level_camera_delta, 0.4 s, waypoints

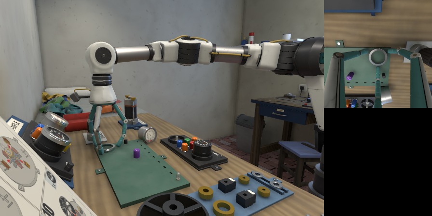R -186 255 610, 0 100 0, 4 0 100, 70, tips 0 -41 200, 36 21 199, -36 21 200. Camera 1126, 0 20 98, 100 -1 0

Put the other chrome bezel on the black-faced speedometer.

R500500500500500500489t500507500i495497500m505496500
